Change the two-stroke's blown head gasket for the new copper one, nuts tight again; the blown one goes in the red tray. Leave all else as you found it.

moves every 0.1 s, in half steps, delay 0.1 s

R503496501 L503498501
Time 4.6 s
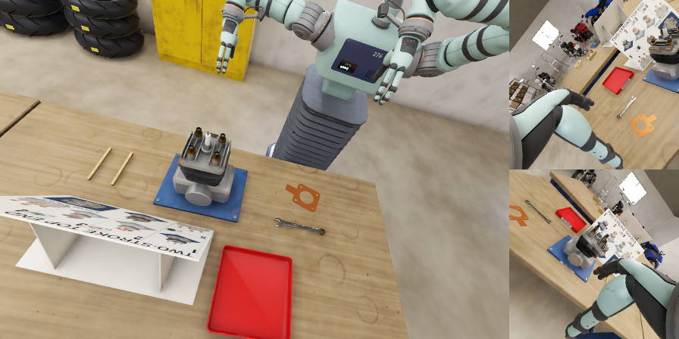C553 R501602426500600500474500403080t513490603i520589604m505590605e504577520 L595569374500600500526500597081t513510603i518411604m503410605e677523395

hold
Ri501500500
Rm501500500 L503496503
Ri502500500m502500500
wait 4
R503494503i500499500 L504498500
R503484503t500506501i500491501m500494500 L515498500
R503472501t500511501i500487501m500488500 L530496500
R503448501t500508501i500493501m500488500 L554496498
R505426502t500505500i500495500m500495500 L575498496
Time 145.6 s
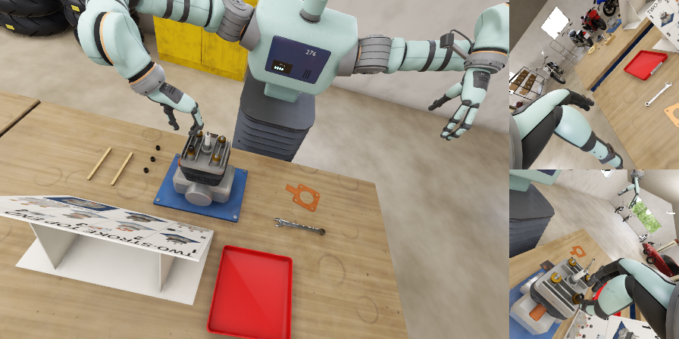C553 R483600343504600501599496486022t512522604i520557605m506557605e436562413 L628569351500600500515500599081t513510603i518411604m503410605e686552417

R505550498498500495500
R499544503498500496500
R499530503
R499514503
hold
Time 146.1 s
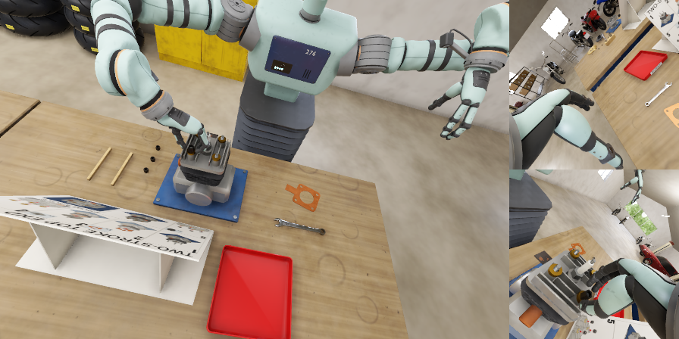C553 R486611341507600499599493486022t512522604i520557605m506557605e436567411 L628569351500600500515500599081t513510603i518411604m503410605e686553418

hold
hold
R499496503501500502500t500503500i500498500m500497500
Rt500505500i500496500m500495500
R501496502499498503500i500496500m500495500
R501496502499498503500t500504500i500496500m500495500
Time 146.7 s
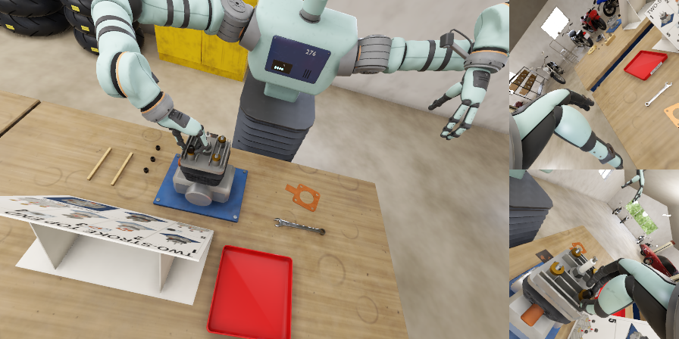C553 R486612341506600500599494486016t512525604i520554605m506554605e436567410 L628569351500600500515500599081t513510603i518411604m503410605e686553418

R501498502501498502500t500504500i500496500m500495500
R501498502501496502500t500504500i500495500m500495500
R501496502500486500500t500501500i500495500m500495500
R501496502499470498500i500499500m500499500
R499498503500438496500t501506498i499499499m500498498
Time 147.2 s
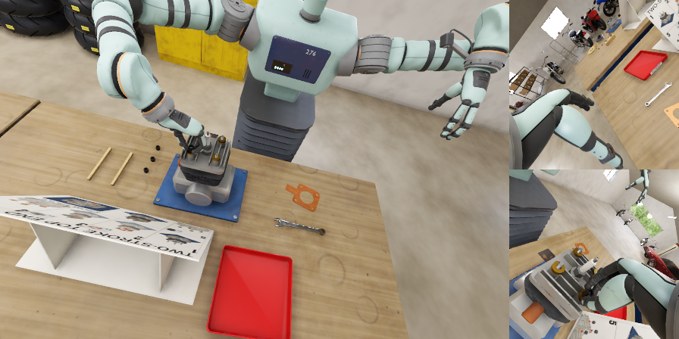C553 R486612341504600500600496492009t513528605i520550606m506548606e437567409 L628569351500600500515500599081t513510603i518411604m503410605e686553418

R498500501501410493500t501510497i499497499m499497498
R500500500504398494500t500512496i499496498m499494497
R503498501503396497500t499510497
R503496501500396500500i499495498
R503496503497396503500t498509497
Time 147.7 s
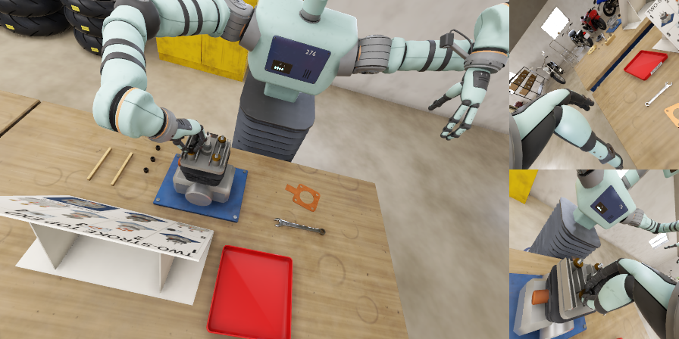C553 R486612341508599506574490567006t514530604i520550605m505548605e453565391 L628569351500600500515500599081t513510603i518411604m503410605e686552417

R503496503492398506500
R502496505489396505500
R501496506491394504500
R500496504492396501500
R500496504496396500500
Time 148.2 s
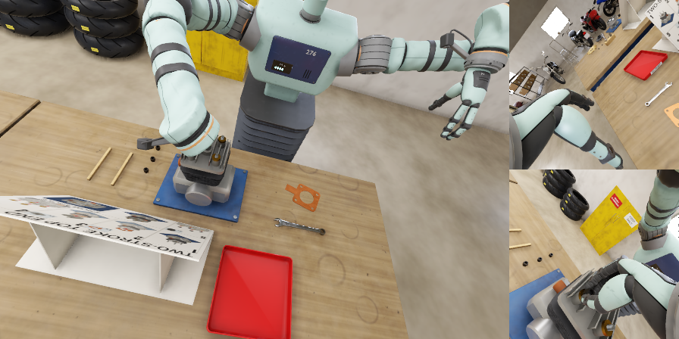C553 R486612341500600502474498597006t514530604i520549605m505548605e471550384 L628569351500600500515500599081t513510603i518411604m503410605e686553418

R497496503496394500500t497509497
R497496503497394499500
R497496503497396499500
R496496502498398496500
R498496501499398494500
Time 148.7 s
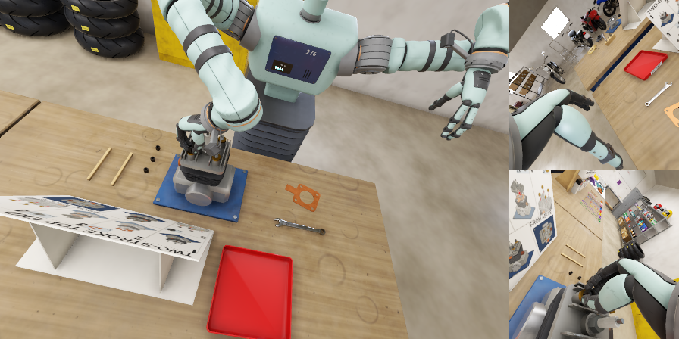C553 R486612341500600500408500539006t513529604i519549605m505548605e469542389 L628569351500600500515500599081t513510603i518411604m503410605e686553418

R498496501499398494500i500498499
R498496501499398494500
R498496501501398497500
R498496501500398500500
R498496501497398499500
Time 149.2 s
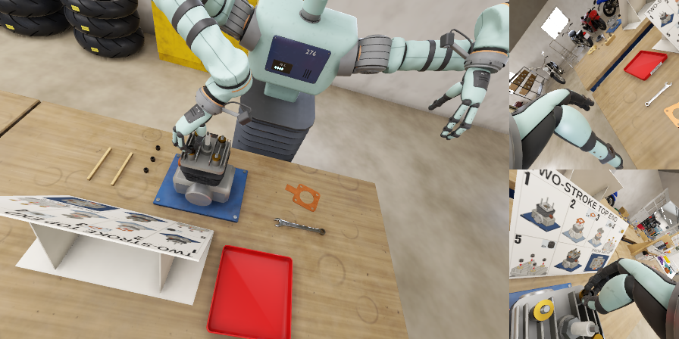C553 R486612341503600503418504443006t512529604i520548604m505549605e454539402 L628569351500600500515500599081t513510603i518411604m503410605e686553418

R499496503497398499500
R499496503496398500500
R498498501496404500500
R498496501497442497500
R497496499498482496500
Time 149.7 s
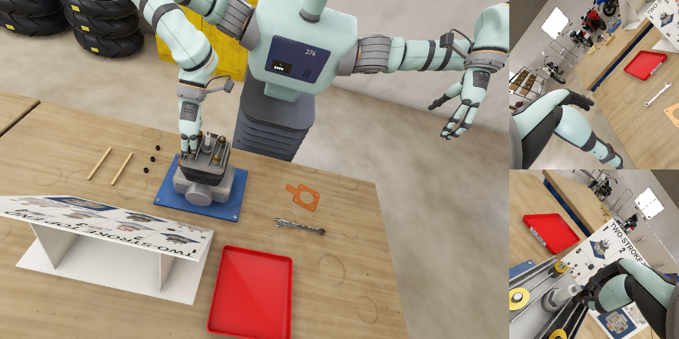C553 R487612341499600502502502400006t512529604i520548604m505548605e439546418 L628569351500600500515500599081t513510603i518411604m503410605e686552417

hold
hold
R497496499500504500500t498508497i500499500m500495498
Rt499503499i500499500m500498499
R498498501502504499500t500499500i500501500m500501500
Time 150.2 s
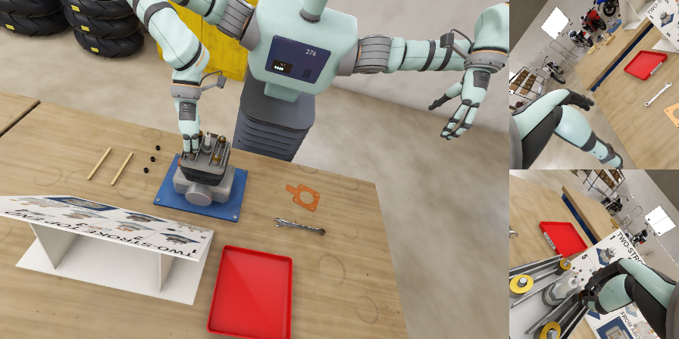C553 R486611341499600500510500401007t512528604i520548604m505548605e438547419 L628569351500600500515500599081t513510603i518411604m503410605e686552417

R498498501502506499500t500499500i500502500m500502500
R498496501500518500500t500499500i500503500m500502500
R498498501502534499500t500498500i500503500m500503500
R499498503504564498500t500496500i500506500m500507500
R501498502505594498500t500495500i500505501
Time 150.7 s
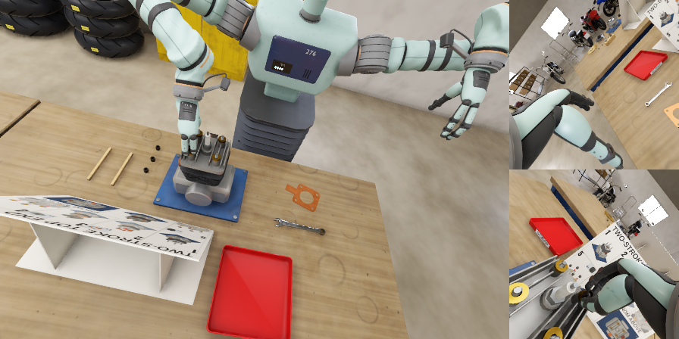C553 R486611341500600502496502400012t512525605i520550604m505551605e439546417 L628569351500600500515500599081t513510603i518411604m503410605e686552417

R500498500504606498500t500497500i500504501e561470434
R500498500503610501500t500499500i500502501
R501496502501610502500
R500496504499610503500i500501500m501500500
R500496504500610504500
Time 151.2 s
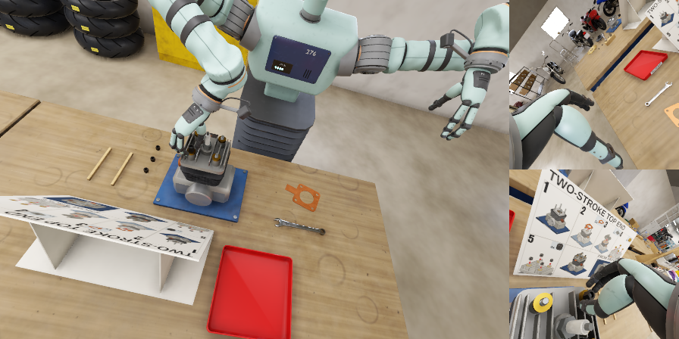C553 R486612341505600502415505448022t512522605i520556605m505557605e454540402 L628569351500600500515500599081t513510603i518411604m503410605e686552417

R500498504501610506500
R500498504502610505500
R501498502502608505500
R501498502502608505500
R499498503504608505500
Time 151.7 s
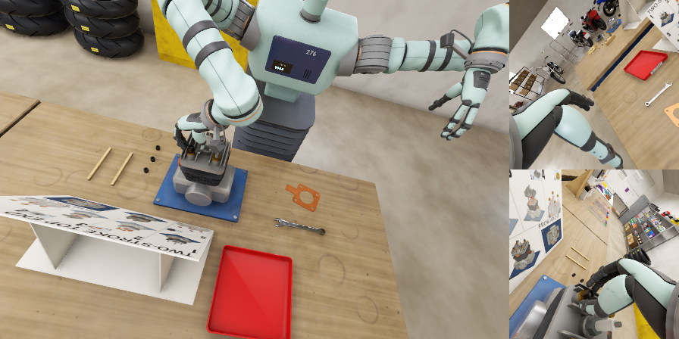C553 R486611341501600500413501549022t512522605i520556605m506557605e470543389 L628569351500600500515500599081t513510603i518411604m503410605e686552418

R499498503508606503500
R498498501511606504500
R496500502514606502500
R496500502517606499500
R496500502517606495500
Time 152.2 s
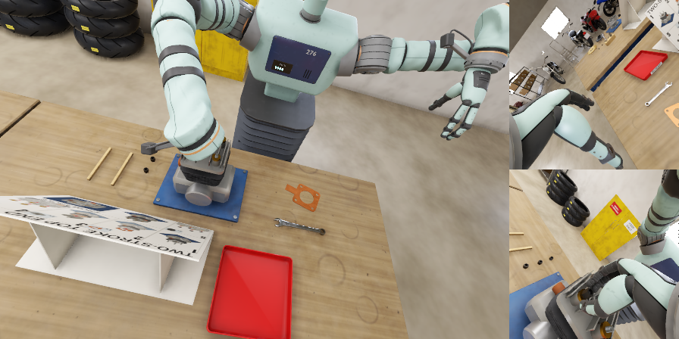C553 R486611341500600509500491600022t512522605i520556605m506557605e474553382 L628569351500600500515500599081t513510603i518411604m503410605e686553418

R493502503514604492500e417566525
R490502507505600496500
R492498508498596501500
R499492507492600508500
R503492507491606515500
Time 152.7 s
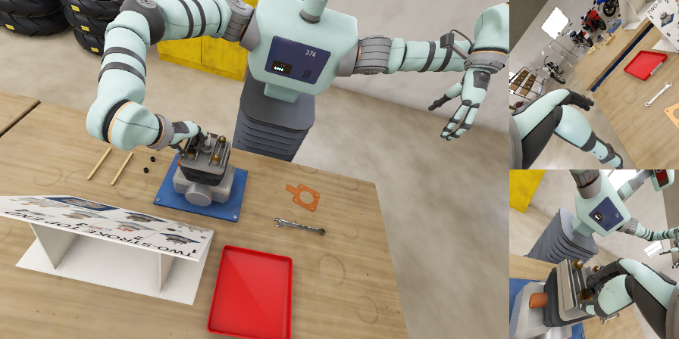C553 R486612341514598512582482555022t512522605i520556605m506557605e451567392 L628569351500600500515500599081t513510603i518411604m503410605e686553418

R507492506495610518500
R505494502496610517500
R504494500499608513500
R505494502499606507500
R503494503496574502500e492468536
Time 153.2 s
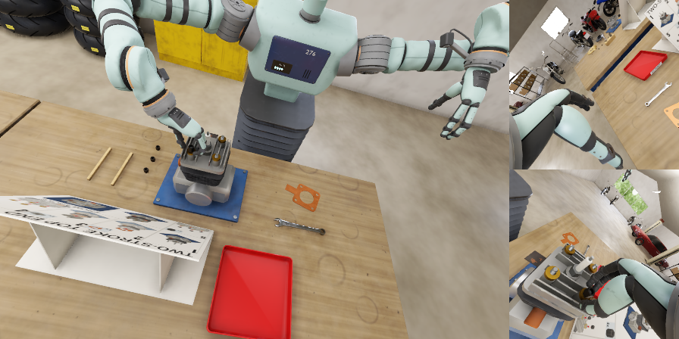C553 R486612341502600501590499456022t512522605i520556605m506557605e434564415 L628569351500600500515500599081t513510603i518411604m503410605e686553417

R503492503496528500500
hold
R503496501498500501500
hold
hold
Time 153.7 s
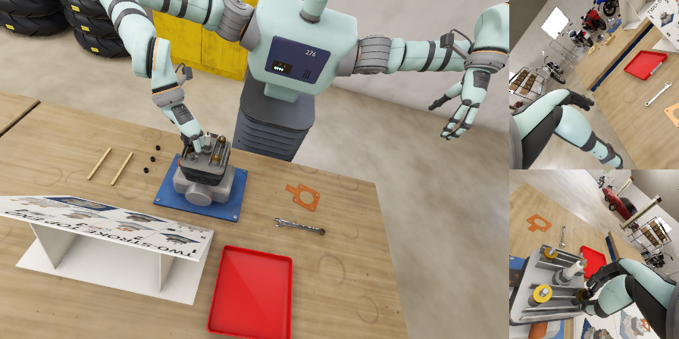C553 R486611341501600500570499429022t512522605i520556605m506557605e433559420 L628569351500600500515500599081t513510603i518411604m503410605e686553417

hold
hold
R499498503500496500500t500505500i500497500m500496500
R499498503500494500500t500506500i500496500m500495500
Rt500506500i500495500m500495500
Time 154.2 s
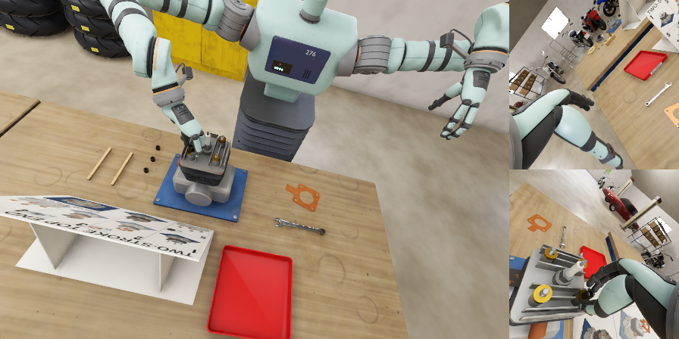C553 R486611341500600499571499430021t512523605i520556605m506556605e433559420 L628569351500600500515500599081t513510603i518411604m503410605e686553417

R501498502500498500500t500505500i500495500m500494500
Ri500495500m500494500
R501498502500496500500t500500499i500495500m500494500
R501498502500486500500t500502499i500498500m500499499
R499498503500468500500t501507498i499498499m499498498
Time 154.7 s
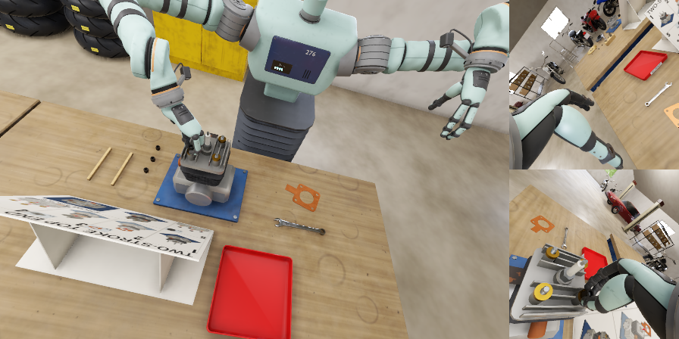C553 R486611341500600500574499433009t512527605i520549606m506548606e433560419 L628569351500600500515500599081t513510603i518411604m503410605e686553417

R499498503499436498500t501512497i499497499m499497498
R499498503498408496500t501514496i499496498m499495498
R498498501499394492500t500512496i499495498
R500498500500390489500
R503496501500390491500t500509497i499494498m500494497
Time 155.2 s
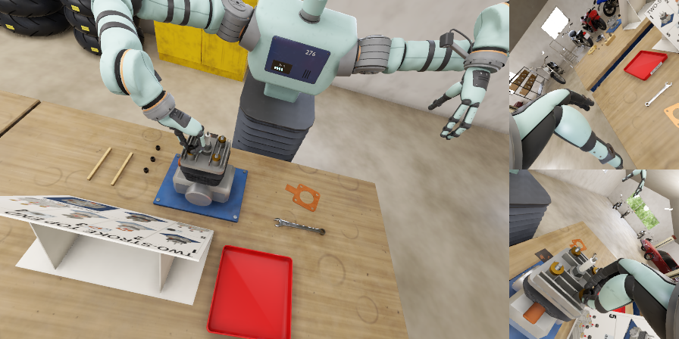C553 R486612341505600500600495503005t513531604i520550605m505548605e440565404 L628569351500600500515500599081t513510603i518411604m503410605e686553417

R503496501504392494500t499509497
R503496501504392498500
R503496503499392503500
R504496505495392504500
R502496505492392506500
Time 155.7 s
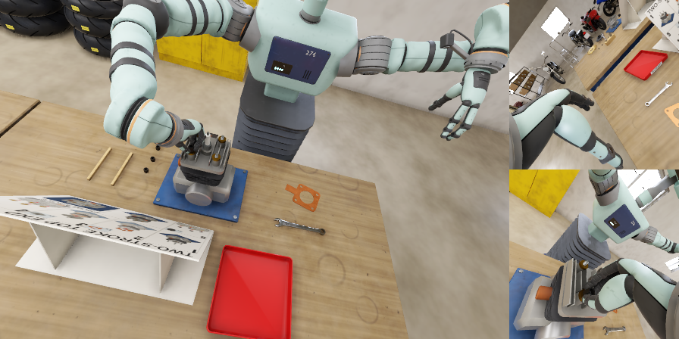C553 R486612341506600507556490583005t513530604i520549605m505547605e459562387 L628569351500600500515500599081t513510603i518411604m503410605e686553417

R502496505491392504500m500496498
R500496504491392504500
R498496505492390501500
R497496503494390501500
R497496503496392500500
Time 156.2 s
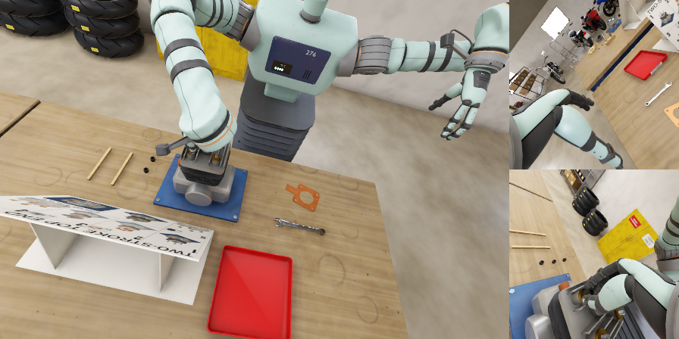C553 R487612341500600501457499590005t513530604i520549605m505547605e472549385 L628569351500600500515500599081t513510603i518411604m503410605e686553417

R496496502497392499500
R496496502498392496500
R496496502498392495500
R496496500499394494500
R496496500502394495500
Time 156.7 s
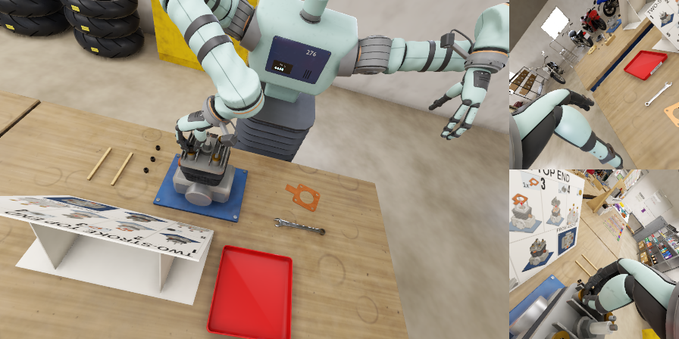C553 R486612341503600500400503496005t512530604i520548605m505548605e462539396 L628569351500600500515500599081t513510603i518411604m503410605e686553417

R497496499501394497500
R498496501499394498500
R498496501497394499500
R498496501496394500500
R498496501496392500500t503511497i499497499
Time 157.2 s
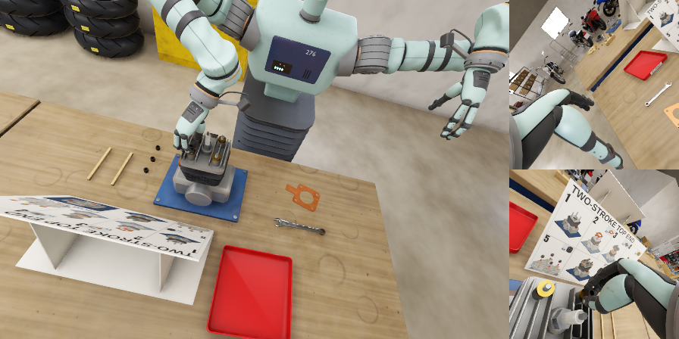C553 R486611341502600504444504417005t511530604i520548605m505548605e448540408 L628569351500600500515500599081t513510603i518411604m503410605e686553417

R498496501496400500500
R498494501496440500500
R499494498497482499500
hold
hold
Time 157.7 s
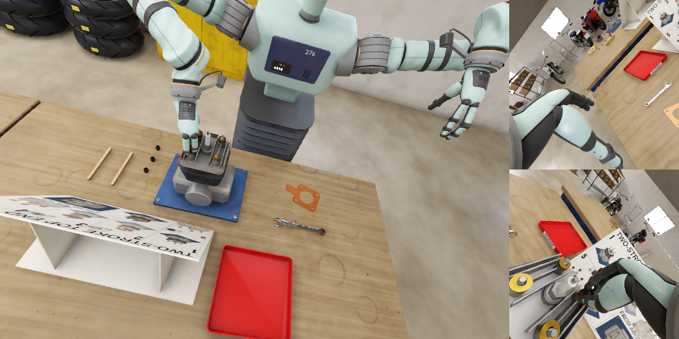C553 R486611342499600500510500401005t513530605i520549605m505547605e438546419 L627569351500600500515500599081t513510603i518411604m503410605e686553417

Rt500509497m500497499
R500496500502504499500t500503499i500499499m500499499
Rt500499500i500501500m500501500
R500496500501506497500t500499500i500501500m500501500
R500496500499518498500t500498500i500502500m500502500
R500498500500534500500t500498500i500503500m500503500
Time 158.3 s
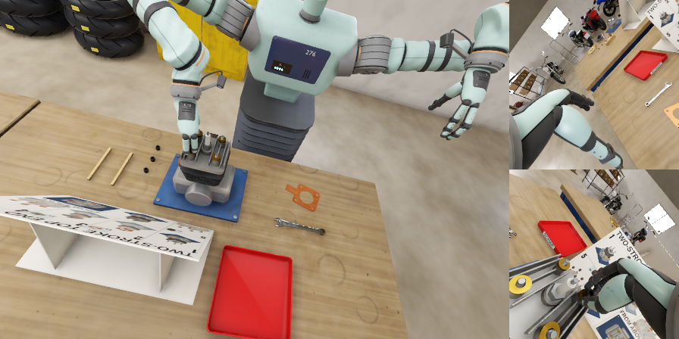C553 R486611341500600501508501400009t512527605i520550605m505548605e438546419 L628569351500600500515500599081t513510603i518411604m503410605e686553417

R501498502504564500500t501495500i500506500m500507500
R501498502506594499500t501494499m500507500
R500498500504606498500t500496499i500504500m501505500e561470434
R498496501504610498500t500499500
R499496503503610501500
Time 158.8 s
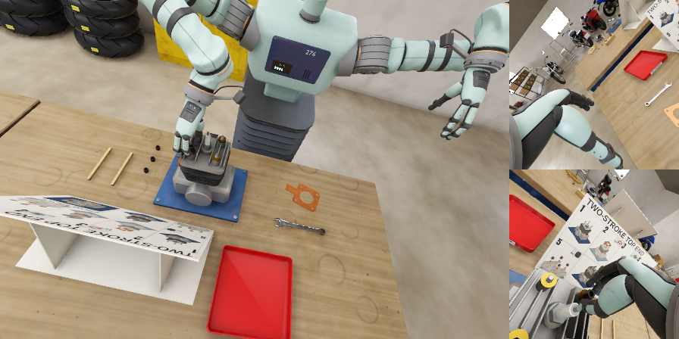C553 R486611341503600503444505417021t513522604i520556605m505555605e447541409 L628569351500600500515500599081t513510603i518411604m503410605e686553417

R500498504500610504500
R500498504499610507500
R500498504501610506500
R499498503501610506500
R501498502502610505500
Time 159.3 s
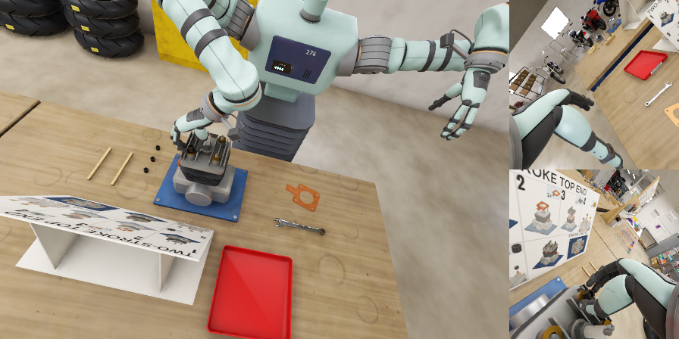C553 R486611341503600500400503508022t513522605i520556605m506556605e465540393 L628569351500600500515500599081t513510603i518411604m503410605e686553417

R502498504503608503500
R499498503504606505500
R496498502507606506500
R498500501511608504500
R498500501514608502500
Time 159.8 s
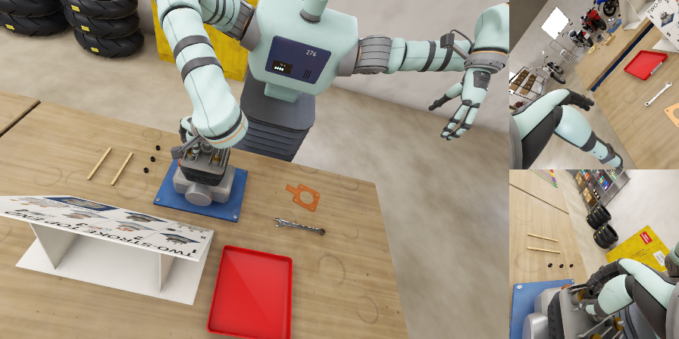C553 R486611341498600503459496591022t513522605i520556605m506556605e474548384 L628569351500600500515500599081t513510603i518411604m503410605e686553418

R496500502517606499500
R495500502517606495500
R493500505514604492500
R492500508505600496500e394552551
R492498508498596501500
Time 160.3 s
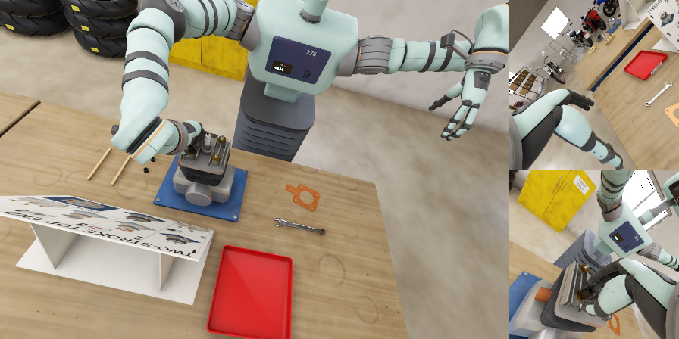C553 R486612341512598516564481575022t513522605i520556605m506556605e457564388 L628569351500600500515500599081t513510603i518411604m503410605e686553418

R496494506492600508500
R502494505491606515500
R507492506494610516500
R506492504496610517500
R505494502499608513500
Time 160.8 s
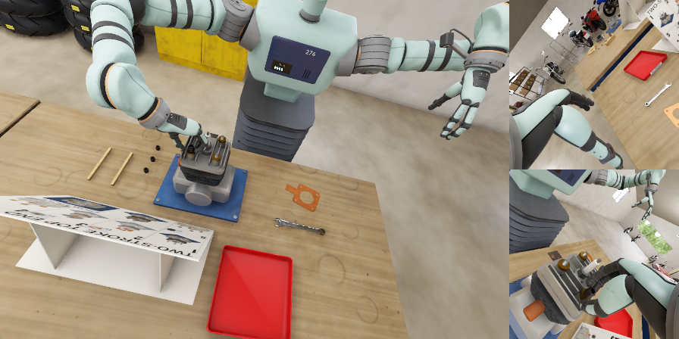C553 R486612341508600502600492497021t513522605i520556605m506556605e438565408 L628569351500600500515500599081t513510603i518411604m503410605e686553418

R504494500499606507500
R505494502497574503500
R503494503496528500500
hold
R501496502
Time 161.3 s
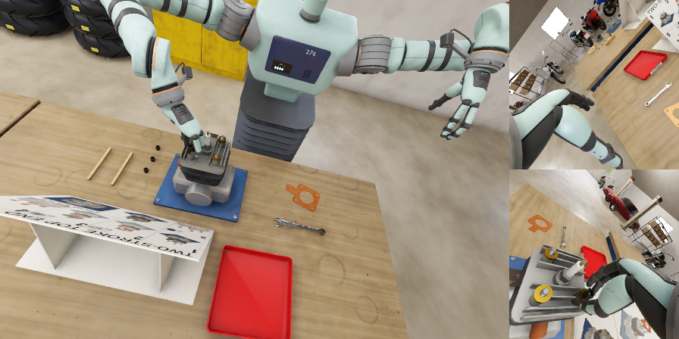C553 R486611341501600500570500429021t513522605i520556605m506556605e433559420 L628569351500600500515500599081t513510603i518411604m503410605e686553417

hold
hold
R502496504
R502496504
hold
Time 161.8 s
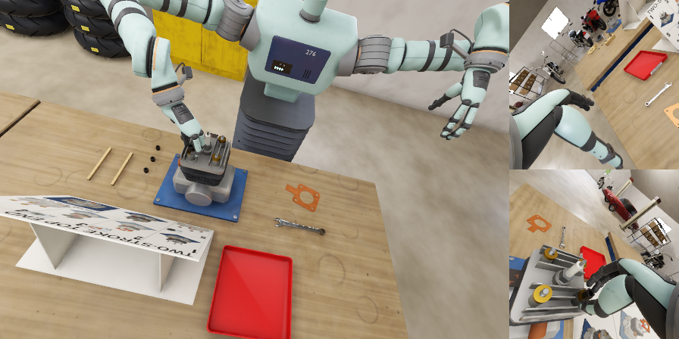C553 R486611341501600499570499429021t513522605i520556605m506556605e433559420 L628569351500600500515500599081t513510603i518411604m503410605e686553417

hold
R501498502500468500500t500505500i500497500m500497500
R501498502499442498500t500506500i500496500m500496500
R501496502499458498500t500506500i500496500m500496500
R499496503500484500500t500505500i500496500m500496500
Rt500500499i500496500m500496500
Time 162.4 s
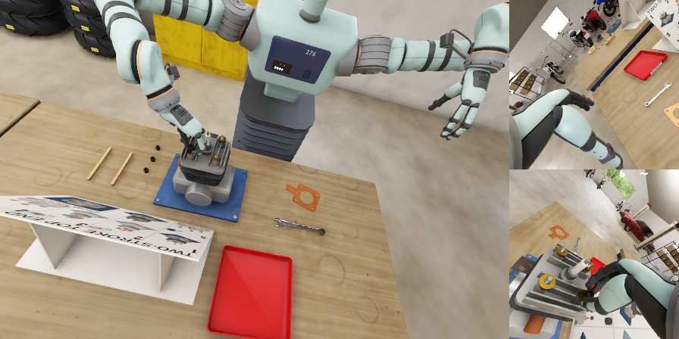C553 R486611341502600500588498452013t513527605i520553605m506552605e434561417 L628569351500600500515500599081t513510603i518411604m503410605e686553417

R501498502498498501500i500495500m500496500
R501498502498486501500i500495500m500495500
R501496502500468500500i500495500m500501500
R498498501501438497500i500499500m500499500
R498500501499412494500t500504499i499499499m500498499
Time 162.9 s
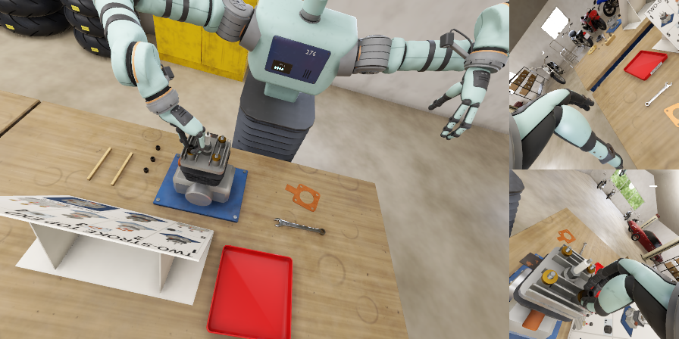C553 R486611341502600499593498464009t513526604i521547606m506549606e435562414 L628569351500600500515500599081t513510603i518411604m503410605e686553417

R498498501500400491500t500508498i498497498m500495498
R498498501502398490500t500510498i498494498m499495498
R500498500504396494500
R503496501501396497500
R503496503499398503500i499492497
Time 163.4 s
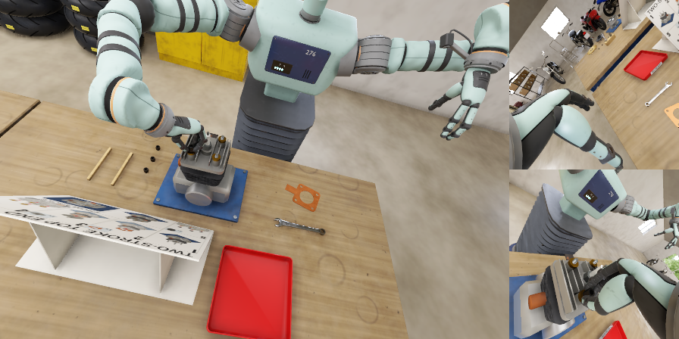C553 R486611341508600505584490554007t513529604i520549606m505548605e449565394 L628569351500600500515500599081t513510603i518411604m503410605e686553417

R503496503496398506500
R502496504493396505500
R502496504491396504500
R499496503491396504500
R497496503492396501500
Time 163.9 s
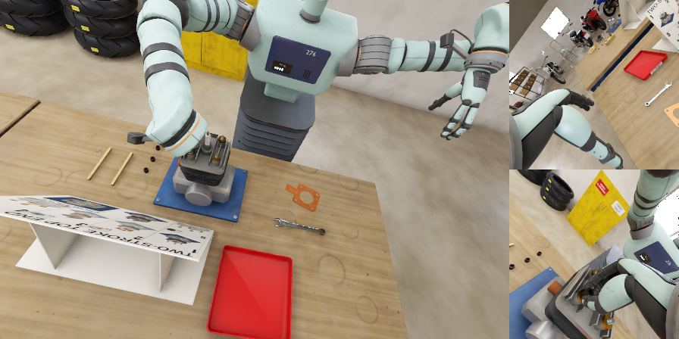C553 R487611341502600505502495600006t513529604i521548606m505546605e469554384 L628569351500600500515500599081t513510603i518411604m503410605e686553417

R499496503494396501500
R498496501496396500500
R496496502496396500500
R498496501497396499500
R498496501498396496500
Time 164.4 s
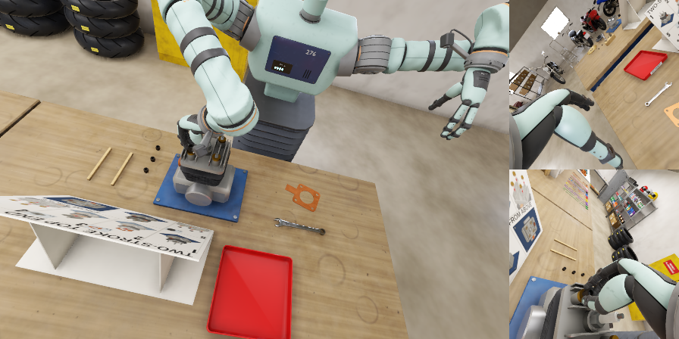C553 R486611342500600500412500547006t512529604i521548606m505546605e470541390 L628569351500600500515500599081t513510603i518411604m503410605e686553417

R498496501498398495500
R498496501499398494500
R500496500500398496500
R500496500501398497500
R500496500499398498500
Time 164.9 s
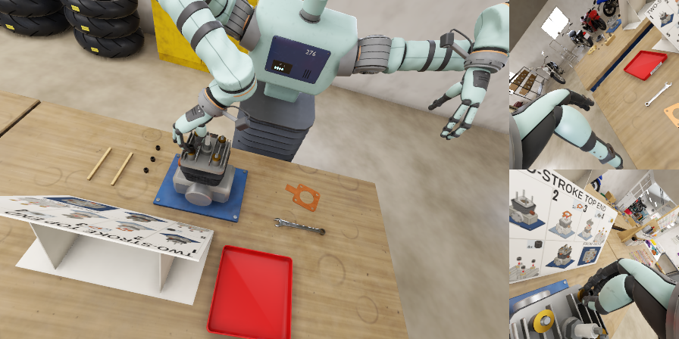C553 R486611341504600502408504460006t512529604i521548605m505547605e458538400 L628569351500600500515500599081t513510603i518411604m503410605e686553417

R501496502498398501500t503508497m501498499
R501496502496400502500
R501496502496398500500
R502496504496404500500
R502496504497442499500
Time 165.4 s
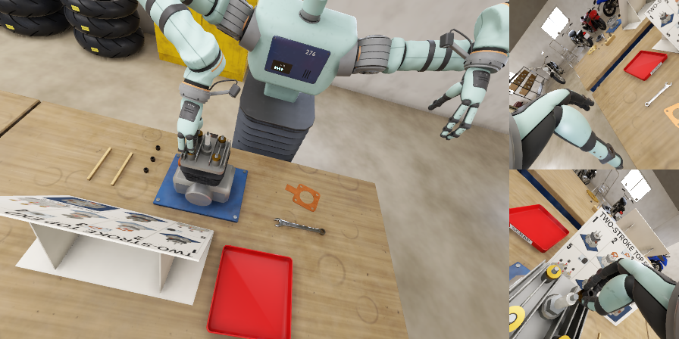C553 R486611341500600502484502401006t512528604i520548605m505547605e441544416 L628569351500600500515500599081t513510603i518411604m503410605e686553417

R501496502499482498500
Rt501507498i498494498m500499500
Rt501506498i498495498
Rt501505499i499496499m499500500
Rt500502500i500498500m500500499
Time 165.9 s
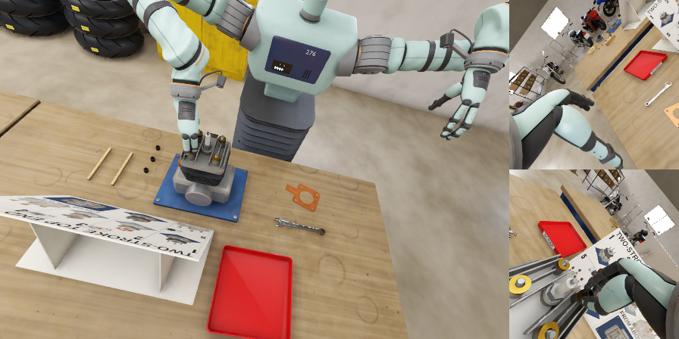C553 R486611341500600501509501400007t513528604i520548606m505547605e438546419 L628569351500600500515500599081t513510603i518411604m503410605e686553417

R501496502500502500500t500499500i501500500
Ri500501500m501501500
R502496504500504500500t500498499i500502499m500502500
R502496504500516500500t500498499i500503499m500503500
R501498502502532499500t500495500i500507500m500508500
R501498502504564498500m500509500
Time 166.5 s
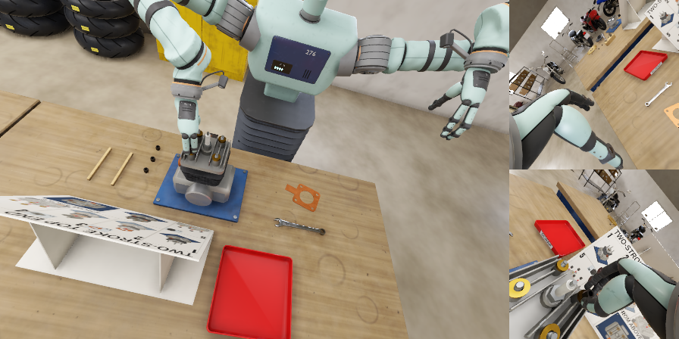C553 R486611341500600501503501400012t512525604i521550605m506549605e439545419 L628569351500600500515500599081t513510603i518411604m503410605e686553417

R500498500504594500500t500498501m500506501e548470444
R500496500504606500500m500502501
R501496502504610498500
R499498503500610500500
R499498503500608504500
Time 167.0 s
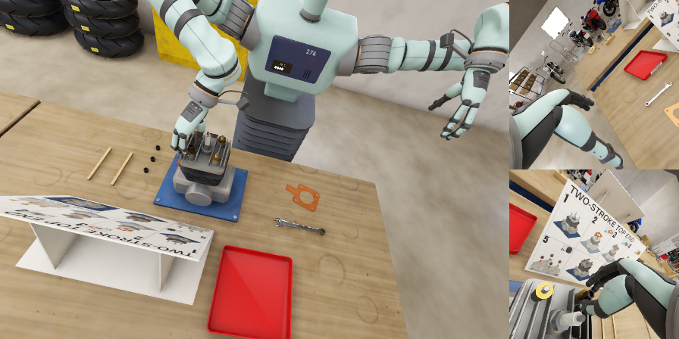C553 R486611341505600504427506432022t512522604i521556606m506557605e451540405 L628569351500600500515500599081t513510603i518411604m503410605e686552417

R500496504501608506500
R500496504501610506500
R501498502501610506500
R501498502501608506500
R499498503502608505500
